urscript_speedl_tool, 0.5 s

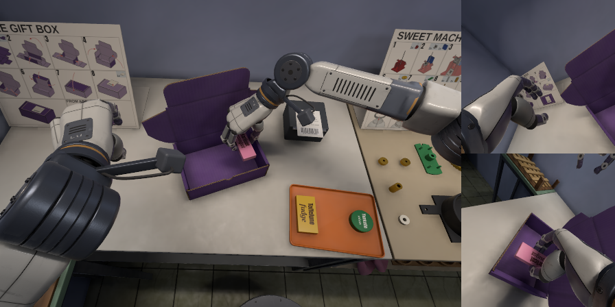R 46 513 331, 0 100 -1, -94 0 -34, 31, tips 15 23 124, 23 69 125, 7 69 125, -11 42 56, -22 42 51. L -192 342 229, -15 91 39, 32 42 -85, 40, tips 15 -20 125, 23 -74 126, 7 -74 125, -10 -40 66, -21 -39 59. Camera 631, 2 87 50, 100 -3 0

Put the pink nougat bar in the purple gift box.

speedl(in_tool([-0.006, 0.014, 0.156, 0.00, 0.00, 0.00]), a=5) # right
rq_move(211) # right
set_thumb([0.000, 0.000, 0.000]) # right
set_index([0.000, 0.000, 0.000]) # right
set_middle([0.000, 0.000, 0.000]) # right
set_ring([0.000, 0.000, 0.000]) # right
set_little([0.000, 0.000, 0.000]) # right
speedl(in_tool([0.000, 0.000, 0.000, 0.00, 0.00, 0.00]), a=5) # left
rq_move(151) # left
set_thumb([0.000, 0.000, 0.000]) # left
set_index([0.000, 0.000, 0.000]) # left
set_middle([0.000, 0.000, 0.000]) # left
set_ring([0.000, 0.000, 0.000]) # left
set_little([0.000, 0.000, 0.000]) # left
